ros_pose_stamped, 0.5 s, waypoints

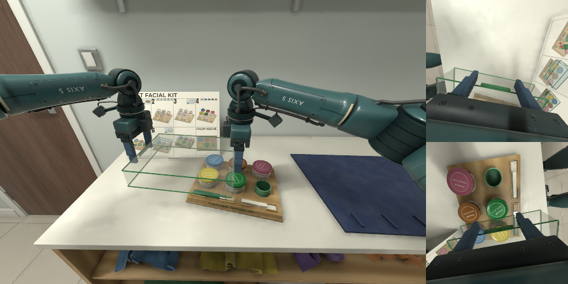R 484 -69 137, 1 -2 -100, -99 12 -1, 80. L 520 235 138, -1 3 -100, 99 -12 -1, 80. Base. Camera 120 1 399, 87 1 -49, 1 -100 0
right_pose: {position: {x: 0.4841, y: -0.0685, z: 0.1367}, orientation: {x: 0.664, y: -0.748, z: 0.008, w: 0.003}}
right_gripper: {position: 0.0797}
left_pose: {position: {x: 0.5198, y: 0.2353, z: 0.1377}, orientation: {x: -0.748, y: -0.664, z: -0.005, w: 0.013}}
left_gripper: {position: 0.0796}
base: {forward: 0.0000, left: 0.0000, turn_left: 0.000}

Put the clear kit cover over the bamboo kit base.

right_pose: {position: {x: 0.4781, y: -0.1731, z: 0.1385}, orientation: {x: 0.634, y: -0.774, z: 0.006, w: -0.004}}
right_gripper: {position: 0.0799}
left_pose: {position: {x: 0.5344, y: 0.1082, z: 0.1379}, orientation: {x: -0.776, y: -0.630, z: 0.002, w: 0.006}}
left_gripper: {position: 0.0795}
base: {forward: -0.0001, left: -0.0003, turn_left: 0.000}
